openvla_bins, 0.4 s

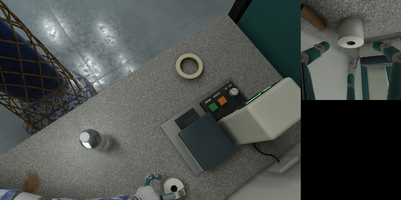R 60 307 780, 66 5 75, 19 -98 -11, 99, tips 0 -57 147, 50 29 146, -50 29 146. Camera 939, 0 -24 -97

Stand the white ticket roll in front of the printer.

146 130 152 126 128 128 170 128 125 128 126 127 128 130 127 128
